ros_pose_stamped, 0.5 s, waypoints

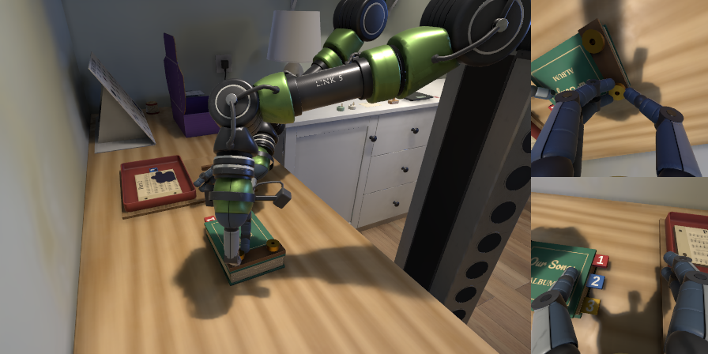R 549 41 52, 75 36 -56, 48 -87 9, 120, tips 0 -69 146, 12 68 147, -12 68 147. L 519 231 61, -2 -8 -100, 22 97 -9, 12, tips 0 14 144, 12 -15 146, -12 -15 146. Base. Camera 543 636 423, -15 -87 -47, -99 16 2
right_pose: {position: {x: 0.5486, y: 0.0414, z: 0.0522}, orientation: {x: -0.850, y: -0.239, z: -0.463, w: 0.079}}
right_gripper: {position: 0.1199}
right_thumb: {thumb_x: 0.0000, thumb_y: -0.0694, thumb_z: 0.1456}
right_index: {index_x: 0.0115, index_y: 0.0676, index_z: 0.1466}
right_middle: {middle_x: -0.0115, middle_y: 0.0676, middle_z: 0.1466}
left_pose: {position: {x: 0.5194, y: 0.2307, z: 0.0615}, orientation: {x: -0.111, y: -0.993, z: 0.043, w: 0.007}}
left_gripper: {position: 0.0122}
left_thumb: {thumb_x: 0.0000, thumb_y: 0.0144, thumb_z: 0.1438}
left_index: {index_x: 0.0115, index_y: -0.0150, index_z: 0.1455}
left_middle: {middle_x: -0.0115, middle_y: -0.0149, middle_z: 0.1458}
base: {forward: 0.0000, left: 0.0000, turn_left: 0.000}

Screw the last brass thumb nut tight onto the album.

right_pose: {position: {x: 0.5459, y: 0.0396, z: 0.0426}, orientation: {x: -0.849, y: -0.252, z: -0.460, w: 0.056}}
right_gripper: {position: 0.1048}
right_thumb: {thumb_x: 0.0000, thumb_y: -0.0645, thumb_z: 0.1471}
right_index: {index_x: 0.0115, index_y: 0.0677, index_z: 0.1465}
right_middle: {middle_x: -0.0115, middle_y: 0.0677, middle_z: 0.1465}
left_pose: {position: {x: 0.5230, y: 0.2294, z: 0.0607}, orientation: {x: -0.609, y: -0.792, z: 0.029, w: 0.022}}
left_gripper: {position: 0.0000}
left_thumb: {thumb_x: 0.0000, thumb_y: 0.0014, thumb_z: 0.1385}
left_index: {index_x: 0.0115, index_y: -0.0047, index_z: 0.1412}
left_middle: {middle_x: -0.0115, middle_y: -0.0050, middle_z: 0.1420}
